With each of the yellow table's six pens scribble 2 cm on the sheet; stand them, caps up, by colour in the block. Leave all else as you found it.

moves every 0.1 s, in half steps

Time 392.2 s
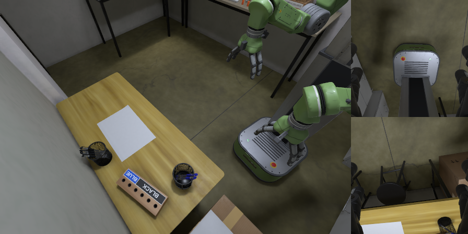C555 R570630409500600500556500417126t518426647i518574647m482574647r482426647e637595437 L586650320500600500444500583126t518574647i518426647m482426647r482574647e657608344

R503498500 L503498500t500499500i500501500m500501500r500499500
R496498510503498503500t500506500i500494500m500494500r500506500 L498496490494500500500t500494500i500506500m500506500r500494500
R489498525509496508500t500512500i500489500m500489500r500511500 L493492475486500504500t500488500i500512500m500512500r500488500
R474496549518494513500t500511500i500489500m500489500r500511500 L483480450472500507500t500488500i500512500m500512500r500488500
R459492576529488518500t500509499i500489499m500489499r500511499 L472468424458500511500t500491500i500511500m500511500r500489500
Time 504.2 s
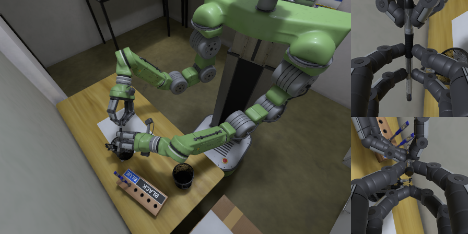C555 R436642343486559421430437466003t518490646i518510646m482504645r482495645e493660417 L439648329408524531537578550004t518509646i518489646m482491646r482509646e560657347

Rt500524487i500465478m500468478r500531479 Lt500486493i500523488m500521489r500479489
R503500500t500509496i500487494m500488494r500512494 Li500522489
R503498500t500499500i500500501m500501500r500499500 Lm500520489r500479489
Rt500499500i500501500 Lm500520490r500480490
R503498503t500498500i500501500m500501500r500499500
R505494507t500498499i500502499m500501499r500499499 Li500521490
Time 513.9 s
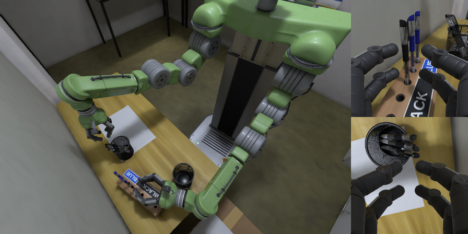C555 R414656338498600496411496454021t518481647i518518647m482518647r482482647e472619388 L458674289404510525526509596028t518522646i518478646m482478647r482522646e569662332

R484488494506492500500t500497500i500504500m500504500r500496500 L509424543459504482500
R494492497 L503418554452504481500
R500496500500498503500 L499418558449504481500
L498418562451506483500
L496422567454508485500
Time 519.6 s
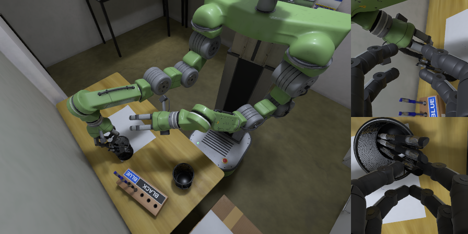C555 R417671339498600499413498450014t518486646i518516646m482505646r482493646e474629388 L456635337407533517537576553028t518522646i518478646m482478647r482522646e572658356

R528484514
R531480517
R532474518500500500500
R528464520496500502500t500505499i500497499
R524456521490502502500
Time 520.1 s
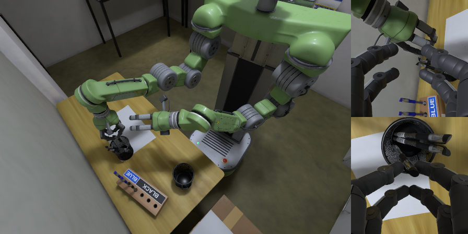C555 R424664344497600496413495451012t518486646i518514646m482505646r482493646e480628393 L456635337407533517537576553028t518522646i518478646m482478647r482522646e572658356

R517448523482502505500
R510442522475502507500i500496499m500493497r500507497
R505444524471504509500t500504498
R504448525468504509500
R506452529465502509500
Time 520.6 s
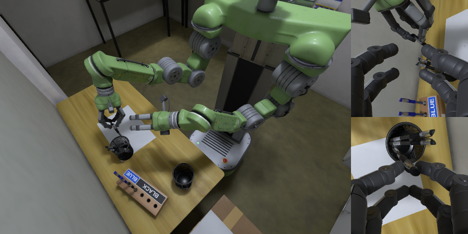C555 R425650349489595470413476457011t518487646i518515646m482505646r482493646e486630404 L456635337407533517537576553028t518522646i518478646m482478647r482522646e572658356

R509456529467498510500
R514460523468488512500
R519466517467480513500
R522476512468470514500
R523480504470460519500
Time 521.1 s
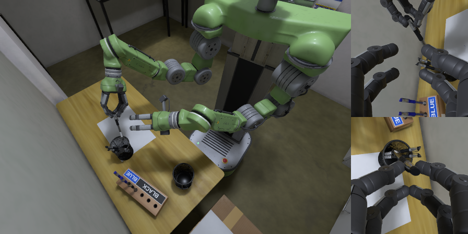C555 R429640354486579440426452453011t518487646i518515646m482505646r482493646e490641415 L456635337407533517537576553028t518522646i518478646m482478647r482522646e571658356

R523482502469458523500
R524482500467460524500
R524482500467462527500
R524484500466464529500
R524484500467468527500
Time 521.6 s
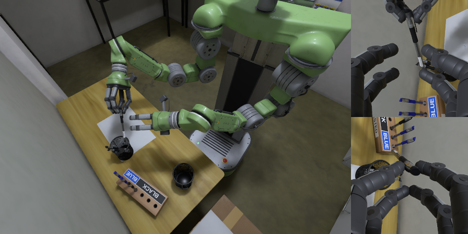C555 R435635353495557418456425451011t518487646i518515646m482505646r482493646e492652423 L456635337407533517537576553028t518522646i518478646m482478647r482522646e571658356

R521486500472472526500
R515490498480480519500
R510492498486490512500
R507496501492496506500
R504498501497498503500
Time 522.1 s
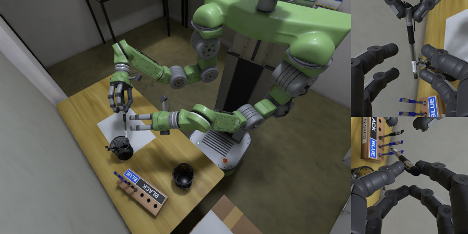C555 R438633353500541409476411460012t518487646i518515646m482505646r482493646e494658425 L456635337407533517537576553028t518522646i518478646m482478647r482522646e571658356

hold
hold
hold
hold
L496504502504500501500t500497500i500503500m500503500r500497500
L486510504510502501500i500505499m500506499r500495499
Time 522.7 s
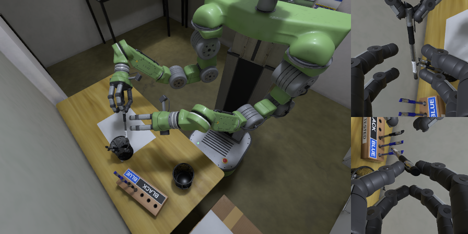C555 R438633353501541409477411460012t518487646i518515646m482505646r482493646e493658425 L456636337407533517537576554027t518521646i518478646m482479647r482521646e571658356

L473516506517502502500t500500501i500501500m500502500r500498500
L464520508520502505500t500499500i500503499m500504499r500497499
L464518510516502503500t500493498i500511497m500511497r500489497
L468514509t500498500i500502500m500502500r500498500
L479508505501500501500t500493498i500508498m500508497r500491497
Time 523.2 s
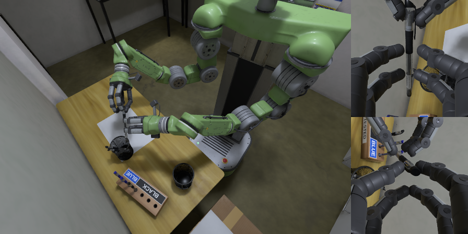C555 R438633353500541409477411460012t518487646i518515646m482505646r482493646e493658425 L447640339407529523537569563015t518516645i518486645m482487645r482514645e566658355

L489502503t500501501i500497502m500498502r500502502
L496500504t500497501i500501502m500501502r500499502
L500500503i500500502m500500502r500500502
Lt500497501i500503501m500503501r500497501
Lt500495500i500505500m500505500r500495500
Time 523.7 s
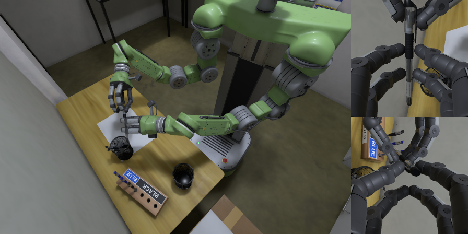C555 R438633353500541409477411460011t518487646i518515646m482505646r482493646e494658425 L444641340407528523536569563010t518513647i518487647m482488647r482512647e565658355

Lt500495500i500505500m500505500r500495500
Lt500499499i500502499m500502499r500498499
Lt500495498i500510496m500510496r500491496
Lt500489494i500517491m500517491r500483491
Lt500485493i500522489m500522489r500478489
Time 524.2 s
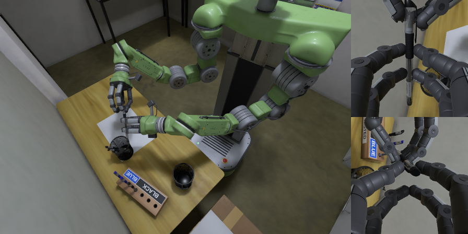C555 R438633353501541409477411460012t518487646i518515646m482505646r482493646e494658425 L444641340407528523536569563006t518511646i518489647m482491647r482510646e565658355

hold
hold
Lm500520490
L503498500
L504498498
hold
